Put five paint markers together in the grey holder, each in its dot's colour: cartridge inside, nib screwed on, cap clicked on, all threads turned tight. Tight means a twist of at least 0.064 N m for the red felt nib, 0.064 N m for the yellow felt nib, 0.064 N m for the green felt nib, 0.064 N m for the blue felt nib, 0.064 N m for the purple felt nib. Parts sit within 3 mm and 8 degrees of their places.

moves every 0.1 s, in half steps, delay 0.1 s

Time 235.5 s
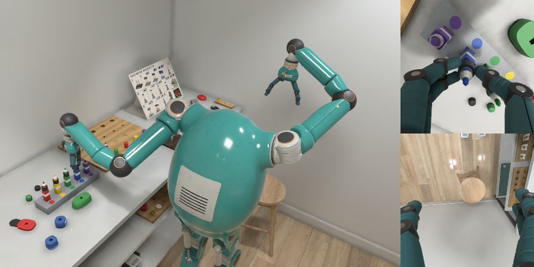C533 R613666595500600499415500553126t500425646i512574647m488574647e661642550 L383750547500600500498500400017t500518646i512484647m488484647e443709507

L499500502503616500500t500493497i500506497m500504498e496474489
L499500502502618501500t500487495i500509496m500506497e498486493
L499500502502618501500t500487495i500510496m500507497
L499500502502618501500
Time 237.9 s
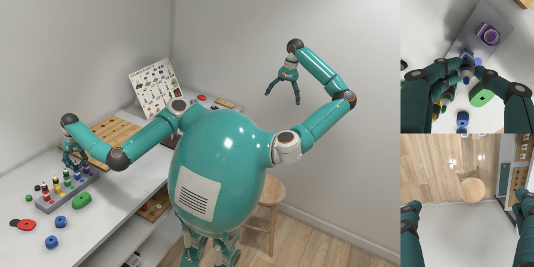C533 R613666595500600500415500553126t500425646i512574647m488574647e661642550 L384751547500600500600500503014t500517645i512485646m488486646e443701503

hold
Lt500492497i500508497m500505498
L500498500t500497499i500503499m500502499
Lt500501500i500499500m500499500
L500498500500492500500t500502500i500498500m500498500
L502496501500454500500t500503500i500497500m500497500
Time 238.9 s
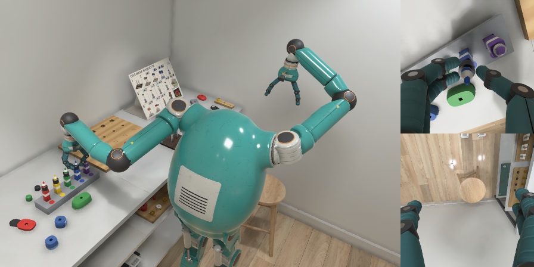C533 R613666595500600499415500553126t500425646i512574647m488574647e661642550 L383749547500600500577500564023t500521645i512481647m488482646e443705505

L497500500498390499500e500526513
L497500500500390500500t500501500i500499500m500498500
L497500500499390502500m500499501e500528516
L500498500498390499500m500499501
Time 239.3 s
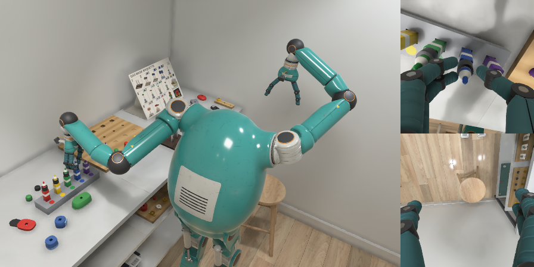C533 R613666595500600499415500553126t500425646i512574647m488574647e661642550 L383749548500600500504500600025t500522645i512479647m488479646e443710508

L500500500498390499500e498506506
L497500498498390499500
L498500499498390499500e498496499
L500500500500390500500
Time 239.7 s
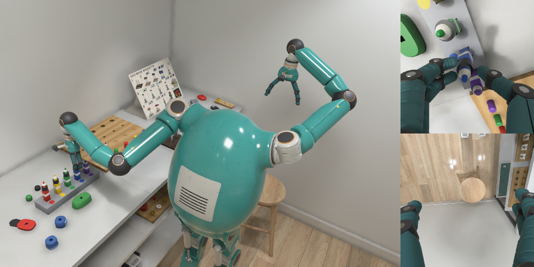C533 R613666595500600499415500553126t500425646i512574647m488574647e661642550 L383749547500600500428500570026t500522645i512479647m488479647e443711509

L498500499499390502500e501494496
L498500499498390499500
L500500497498390499500e500498500
L501502498500390500500
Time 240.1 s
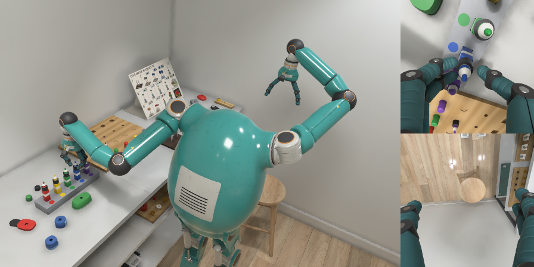C533 R613666595500600499415500553126t500425646i512574647m488574647e661642550 L383749547500600500400500494026t500522645i512479647m488479647e443711509

L500500497500390500500e501496496
L501500498498390499500
L501500498498390499500e500502500
L502502501500390500500e503504500
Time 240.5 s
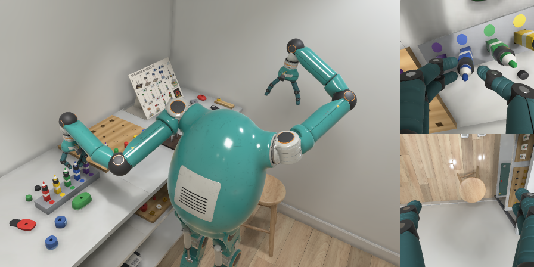C533 R613666595500600500415500553126t500425646i512574647m488574647e661642550 L383749547500600500438500422026t500522645i512479647m488479647e443712509

L503504500500390500500e504500498
L503504500500390500500e503502500
L501504498500398500500
L500502500500436500500
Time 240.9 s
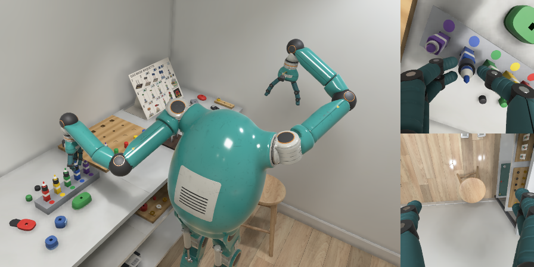C533 R613666595500600499415500553126t500425646i512574647m488574647e661642550 L383750547500600500516500401026t500522645i512479647m488479647e444713509

L500500500
hold
hold
L500502500t500496500i500505500m500506500
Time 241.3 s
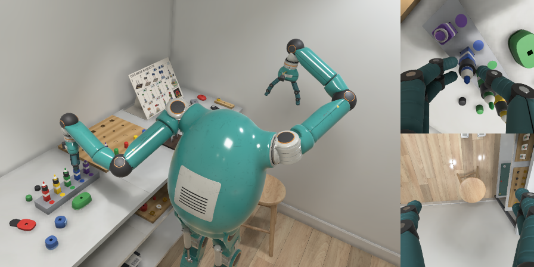C533 R613666595500600499415500553126t500425646i512574647m488574647e661642550 L383750547499600500534500406026t500522645i512479647m488479647e444713509

hold
L500502500i500505500m500506500
L500502500501508498500t500496501i500505500m500506500
L500502500500548500500t500501501i500505500m500506500
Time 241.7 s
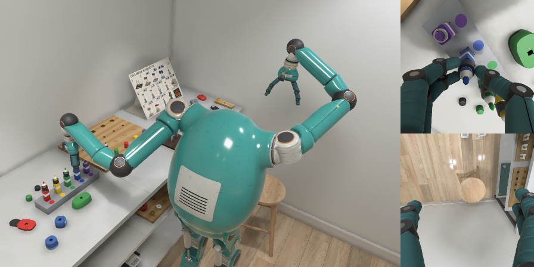C533 R613666595500600500415500553126t500425646i512574647m488574647e661642550 L383750547500600500532500405018t500519645i512484647m488485647e444713509

L498500499500592500500t500499500i500501500m500501500
L497500500500612500500t500494497i500503498m500503498e497474488
L497500500502614501500t500488495i500506497m500506497
L499500502502614501500t500486494i500510496m500508496
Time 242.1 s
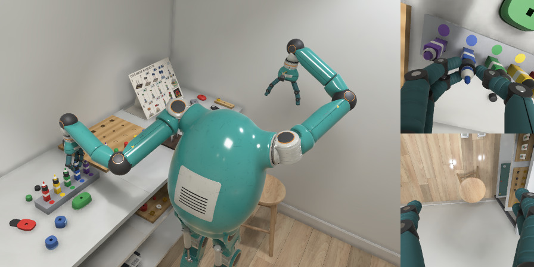C533 R613666595500600499415500553126t500425646i512574647m488574647e661642550 L383750547500600500456500410015t500518645i512484646m488487646e443708506

L499500502500616500500t500488495e495474491
L499500502500616500500i500511496m500508497
L499500502502616501500
L499500502502616501500e498480493
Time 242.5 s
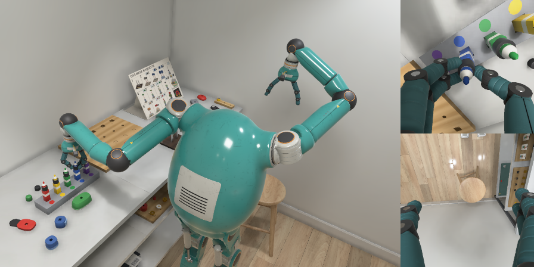C533 R613666595500600500415500553126t500425646i512574647m488574647e661642550 L383751547500600500403500476014t500517645i512485646m488487646e442701504

L499500502500616500500
L499500502500616500500e499500502
L500500503502616501500e502508501
L503500502503616500500
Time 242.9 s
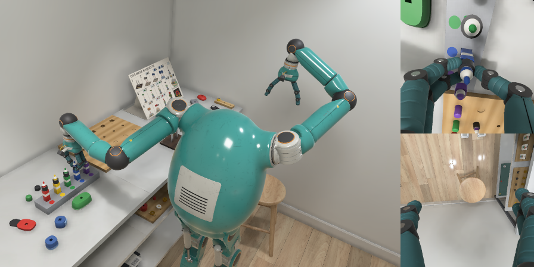C533 R613666595500600499415500553126t500425646i512574647m488574647e661642550 L383751548500600500420500560014t500517645i512485646m488487646e442700504

L502500501502616501500e502504501
L500500500502614501500e503510502
L502500501502614501500
L502500501500616500500e501500498
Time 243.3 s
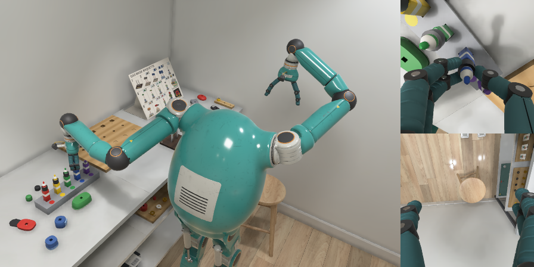C533 R613666595500600500415500553126t500425646i512574647m488574647e661642550 L383751548500600500494500600014t500517645i512485646m488488646e442699503

L503500500500616500500e502508501
L503500500503616500500
L501500498503614500500e503504500
L501500498500606500500e503512502
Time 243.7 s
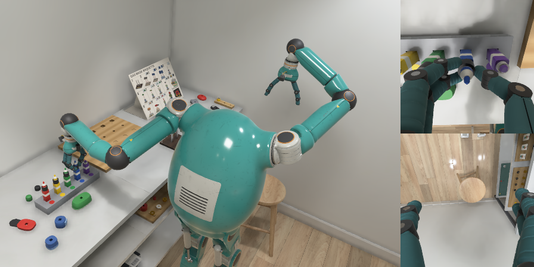C533 R613666595500600500415500553126t500425646i512574647m488574647e661642550 L383751547500600500573500568014t500517645i512485646m488488646e442700503

L501502498500596500500
L501500498500586500500e501488496
L501500498502578501500e503510502
L500500500503570500500e503514502
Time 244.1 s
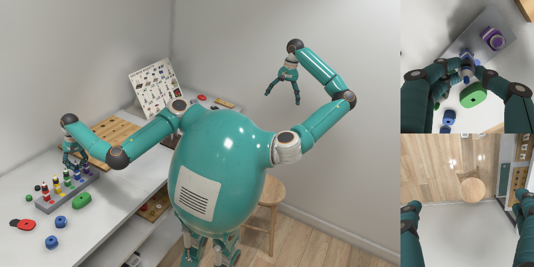C533 R613666595500600499415500553126t500425646i512574647m488574647e661642550 L384751547500600500600501508014t500517645i512485646m488488646e443700503

L500500500501562498500
L500500500500538500500
hold
hold
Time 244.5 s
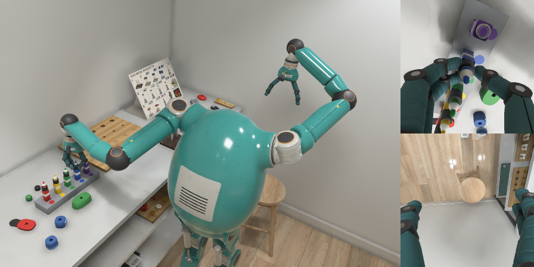C533 R613666595500600500415500553126t500425646i512574647m488574647e661642550 L384751547500600500598500479014t500517645i512485646m488488646e443700503

L500498500500516500500
L500498500500532500500e498498499
L500500500500536500500
L500500500500532500500
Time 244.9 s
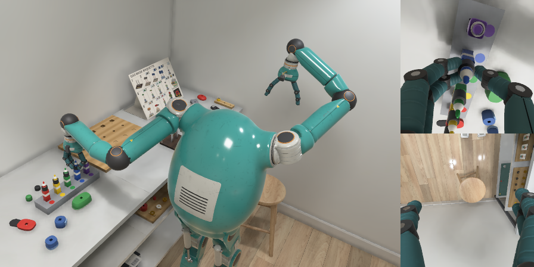C533 R613666595500600500415500553126t500425646i512574647m488574647e661642550 L384751547500600500592500461013t500517645i512485646m488488646e443699503

L501500498500520500500
L500500500
Lm500506498
hold
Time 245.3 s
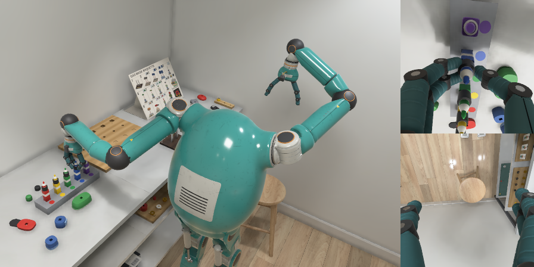C533 R613666595500600499415500553126t500425646i512574647m488574647e661642550 L383751547500600500588500453014t500517645i512485646m488488646e443699502

Lt500491497i500508497m500505499
L500498500t500497499i500503499m500502499
Lt500501500i500499500m500499500
L500498500t500502500i500498500m500498500
L500498500500492500500t500503500i500497500m500497500
L502496501498450499500t500503500i500497500m500497500e501510506
L502496501498406499500m500497500
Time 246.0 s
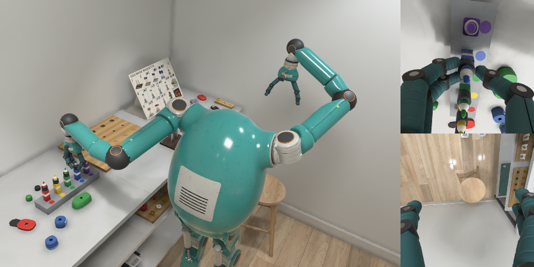C533 R613666595500600500415500553126t500425646i512574647m488574647e661642550 L383750547500600500592500460019t500520645i512482646m488485646e443699503

L499496502500388500500t500501500i500498500m500495500e501522508
L499496502500384500500i500498500
L500498503498384499500t500501500e500524510
L499498502498384499500m500498500
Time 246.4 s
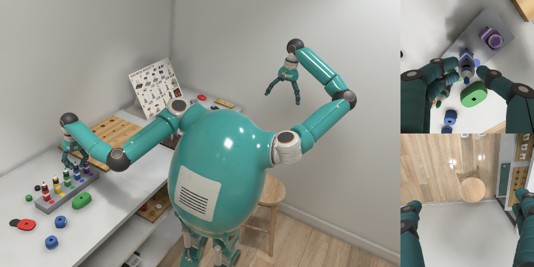C533 R613666595500600500415500553126t500425646i512574647m488574647e661642550 L383749547500600500591500542025t500522645i512479647m488480646e443704505

L499500502498382499500e500528513
L497500500497382500500
L499500502497384500500e502530517
L499500502500384500500
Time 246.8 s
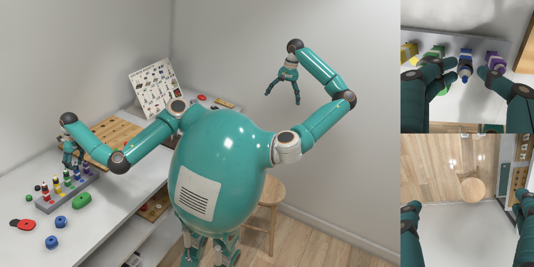C533 R613666595500600500415500553126t500425646i512574647m488574647e661642550 L383749548500600500524500597026t500522645i512479647m488479646e443710508

L497500500500384500500e501530518
L498500499498384499500
L498502499498386499500e498510509
L498500499498388499500
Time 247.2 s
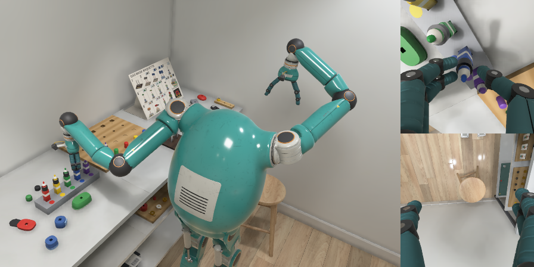C533 R613666595500600500415500553126t500425646i512574647m488574647e661642550 L383749548500600500441500581026t500522645i512479647m488479646e443715511

L500500497498388499500e500500500
L498500499498388499500e500496497
L500500497497388500500e501498498
L500500497499388502500
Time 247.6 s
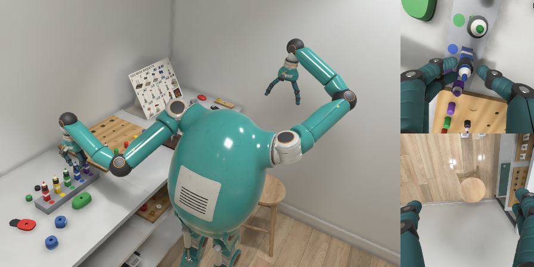C533 R613666595500600500415500553126t500425646i512574647m488574647e661642550 L382749547500600500400500509026t500522645i512479647m488479646e443715511

L501502498500390500500e503504500
L500504500501390498500e501498496
L501504498498388499500e501500498
L501504498498388499500
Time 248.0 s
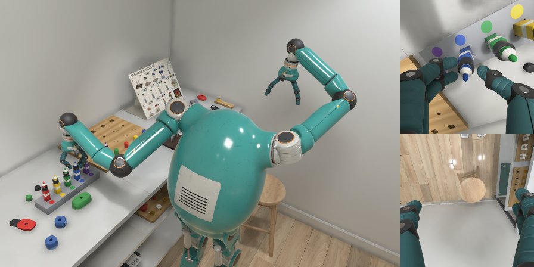C533 R613666595500600500415500553126t500425646i512574647m488574647e661642550 L383750547500600500427500431026t500522645i512479647m488479646e443716511

L503502500500414500500e501500498
L502502501500460500500
L498500499500490500500
hold
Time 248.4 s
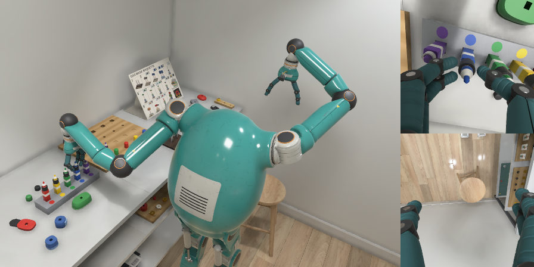C533 R613666595500600500415500553126t500425646i512574647m488574647e661642550 L383750547500600500469500405026t500522645i512479647m488479646e444716511

L500500500
Lt500496500i500505500m500504500
L500502500e501490493
Li500505500m500504500e500486490
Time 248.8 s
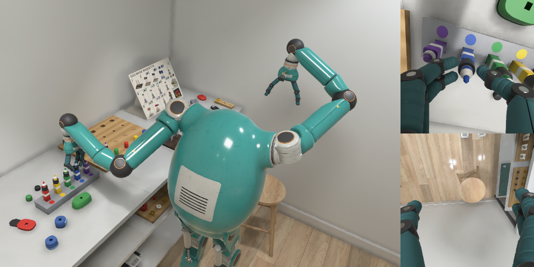C533 R613666595500600500415500553126t500425646i512574647m488574647e661642550 L383751547500600500469500405021t500520645i512482647m488481646e444715510

Lt500496500i500505500m500504500
L500500500500524500500t500501500i500501500m500504500e499482489
L500502500500568500500m500504500
L499500502500592500500m500504500
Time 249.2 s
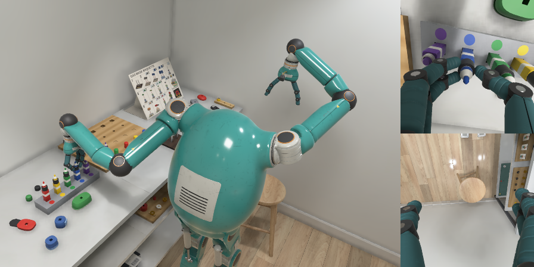C533 R613666595500600500415500553126t500425646i512574647m488574647e661642550 L383751547500600500448500415018t500520645i512483647m488485646e443711508

L499500502502592501500m500504500
L499500502502584501500t500495499i500505499m500502500e499484492
L500500500500576500500t500490497i500509497m500504498
L499500502500568500500t500487496i500512496m500507497e499498502
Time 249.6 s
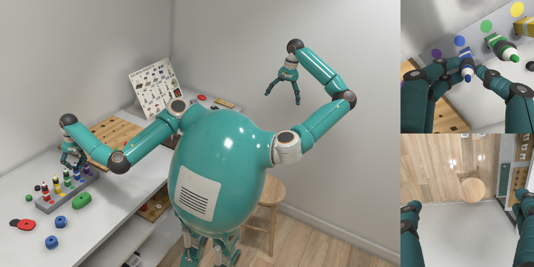C533 R613666595500600500415500553126t500425646i512574647m488574647e661642550 L383751547500600500407500464015t500518645i512483647m488489646e443706506

L500500500500562500500t500489496
L500500500500546500500t500489496i500514495m500506497
L498500499500522500500m500505498
Lt500489496
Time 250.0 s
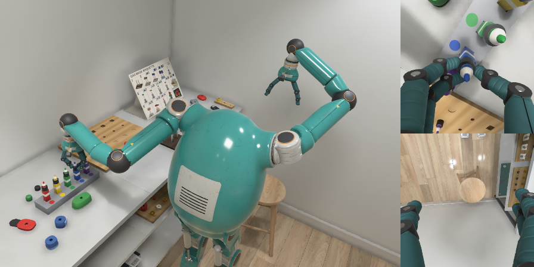C533 R613666595500600500415500553126t500425646i512574647m488574647e661642550 L383751547500600500400500496012t500517645i512483647m488491645e443705506

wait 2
L500498500t500494498i500507498m500502499
Lt500501500i500501500m500501500
Lt500502500i500499500m500499500
L498496499t500503500i500497500m500497500
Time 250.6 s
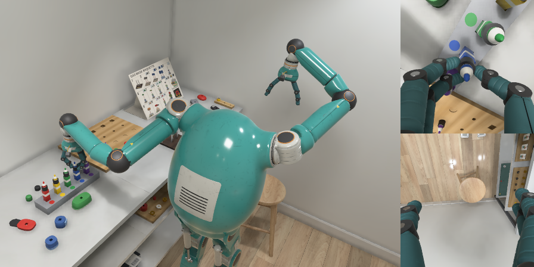C533 R613666595500600499415500553126t500425646i512574647m488574647e661642550 L383751547500600500400500496015t500519645i512482647m488490645e442705506

L500488500t500503500i500496500m500496500
L500478500500498500500t500505500i500495499m500490500
L502458501500494500500t500503500i500497499m500490501
L502440507500490500500e489478501
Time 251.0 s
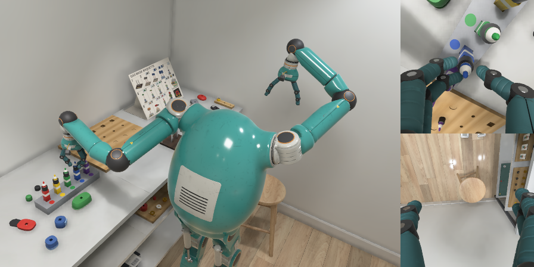C533 R613666595500600500415500553126t500425646i512574647m488574647e661642550 L383745547500600500400500494026t500523645i512478647m488482645e442702505

L507430521500486500500e481476508
L510432539500482500500
L514458557500480500500t500501500m500499500
L518490573500478500500
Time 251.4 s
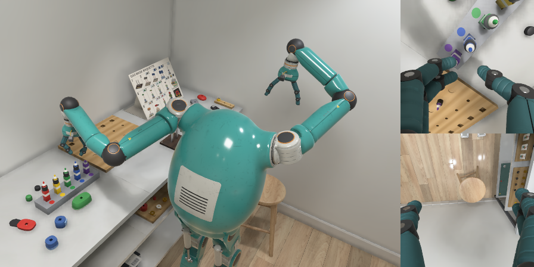C533 R613666595500600500415500553126t500425646i512574647m488574647e661642550 L385732555499600500402499481028t500523645i512477646m488479646e437698508

L524516588500474497500e472526544
L525528597500470500500e470520548
L526532600500466500500e471508546
L526532600500466500500
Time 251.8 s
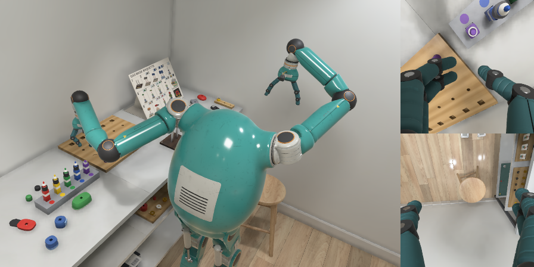C533 R613666595500600500415500553126t500425646i512574647m488574647e661642550 L390737576500600500408500460029t500524645i512477646m488478646e430701518

L526532600500466500500
L526534600501468498500e471508559
L525534597500470500500e473504560
L525536597500470500500e478514567
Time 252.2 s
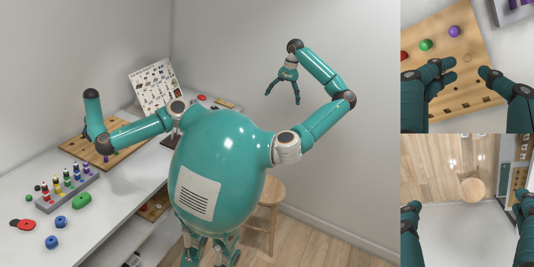C533 R613666595500600500415500553126t500425646i512574647m488574647e661642550 L395745598500600499421500439029t500524645i512477646m488478646e424703532

L523546587502474501500e481508562
L518556573502480501500e489508550
L511552544501486498500
L505542519501492498500
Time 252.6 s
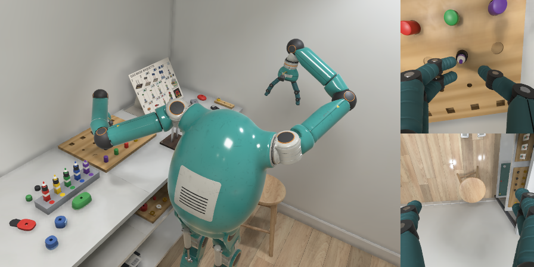C533 R613666595500600499415500553126t500425646i512574647m488574647e661642550 L399756614501600499432500427029t500524645i512477646m488478646e421706544

L501524506502496501500
hold
hold
hold
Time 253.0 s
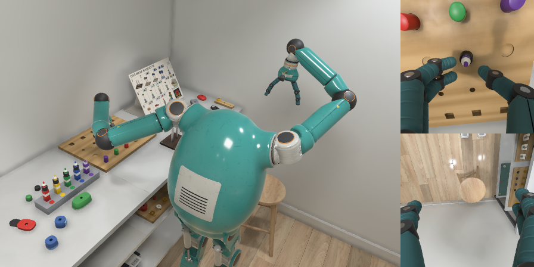C533 R613666595500600500415500553126t500425646i512574647m488574647e661642550 L400759614500600500433500426029t500524645i512477646m488478646e422708544

L500512500
L502524501
L502536501
L500542500
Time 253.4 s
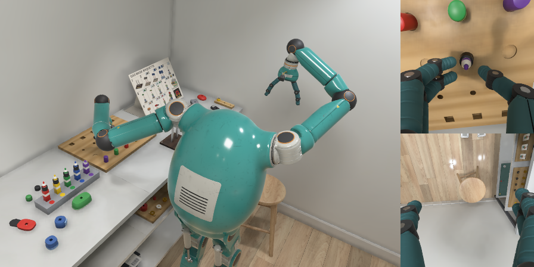C533 R613666595500600500415500553126t500425646i512574647m488574647e661642550 L400764615500600500433500426029t500524645i512477646m488478646e422710544

L500538500
L500526500
L500512500
hold
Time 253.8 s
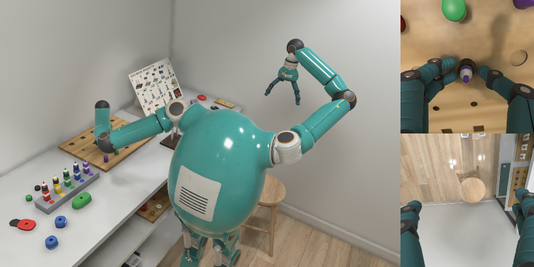C533 R613666595500600500415500553126t500425646i512574647m488574647e661642550 L400770615500600500433500426029t500524645i512477646m488478646e423712544

L500500500
hold
Lt500497500i500504500m500503500
L500502500t500496500i500505500m500504500
Lt500496500
Lt500496500i500505500m500504500
Lt500496500i500505500m500504500
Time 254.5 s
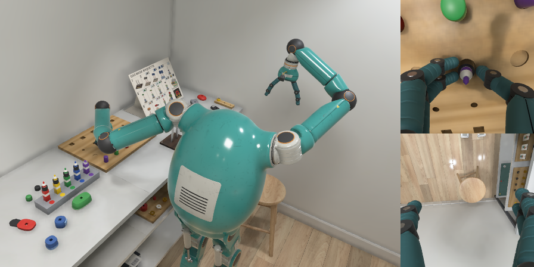C533 R613666595500600500415500553126t500425646i512574647m488574647e661642550 L400770615500600500433500426021t500520645i512481646m488482646e423713544

Lt500496500i500505500
L498498499t500501500i500501500m500504500
L499484494500498500500t500497499i500502499m500501500
L498466486500494500500t500492497i500506498m500505498
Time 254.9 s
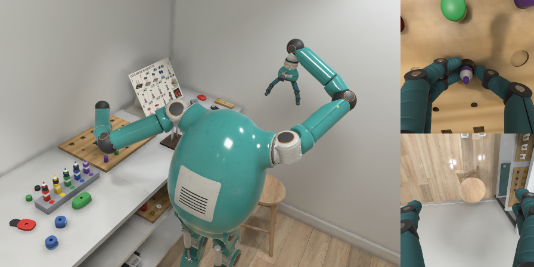C533 R613666595500600499415500553126t500425646i512574647m488574647e661642550 L400769614500600500433500426018t500519646i512484647m488484647e423712544

L494452462500486500500t500486495i500509497m500507497
L489446437500476497500i500509497m500508497
L486448425500470497500i500510496m500509496
L485454419501466498500e520488437
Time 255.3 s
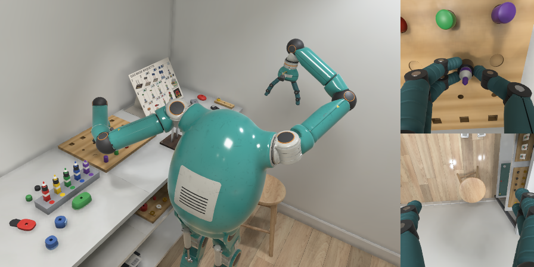C533 R613666595500600499415500553126t500425646i512574647m488574647e661642550 L398759604501600500444501417014t500516645i512485646m488485646e424707533

L487460420501464498500m500509497
L485464422500464497500
L487466423500464497500
L487468423501464498500
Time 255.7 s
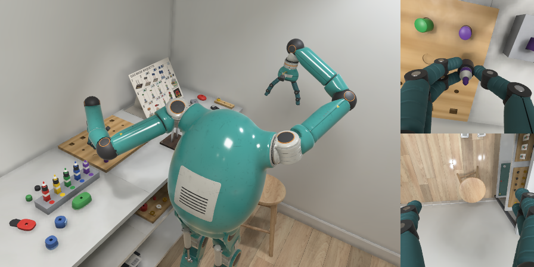C533 R613666595500600499415500553126t500425646i512574647m488574647e661642550 L395750587502600502468502405014t500516645i512485646m488485646e430704520

L485470419501464498500
L483472415500466497500
L485480416500470497500e532492457
L487494423500476500500
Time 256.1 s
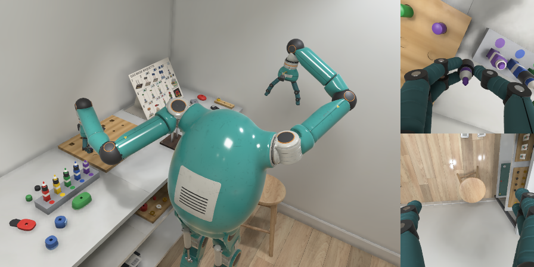C533 R613666595500600500415500553126t500425646i512574647m488574647e661642550 L391743566502600503497503400014t500516645i512485646m488485646e437701510

L490512446500482500500
L494522472500490500500
L497516490500496500500
L500506497
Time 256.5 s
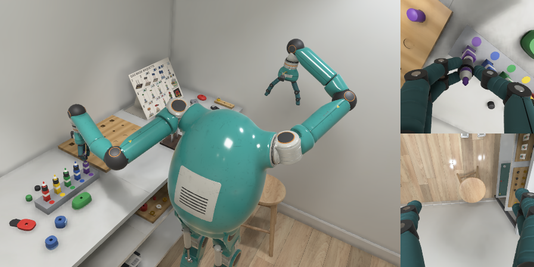C533 R613666595500600500415500553126t500425646i512574647m488574647e661642550 L390746559502600504506504400014t500516645i512485646m488485646e441703506

hold
hold
L503504502496500505500
L503506505493500509500
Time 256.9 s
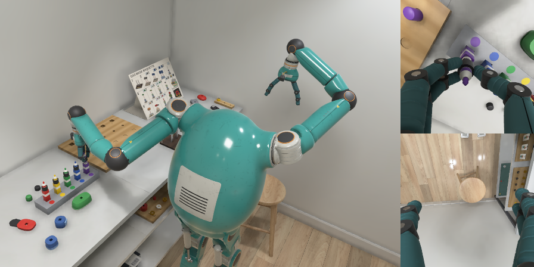C533 R613666595500600500415500553126t500425646i512574647m488574647e661642550 L390746559501600503506503400014t500516645i512485646m488485646e441703506

L503508502
L502510501
L500512500
L498510499
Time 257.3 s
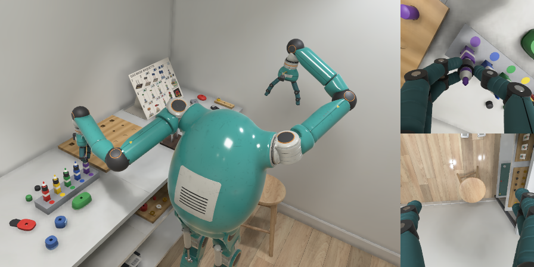C533 R613666595500600500415500553126t500425646i512574647m488574647e661642550 L391748559498600500506501400014t500516645i512485646m488485646e442704505

L500508500
L500506500500508500500
L500504500500550500500
L497504500500594500500
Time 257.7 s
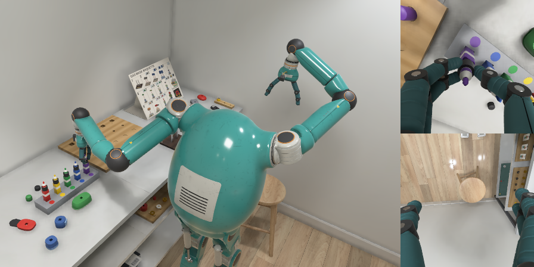C533 R613666595500600500415500553126t500425646i512574647m488574647e661642550 L390749559498600501490501400014t500517645i512485646m488485646e442703505

L497504500500614500500e497480495
L497504500500618500500
L499504502500620500500e499500502
L499502502500620500500e499508504
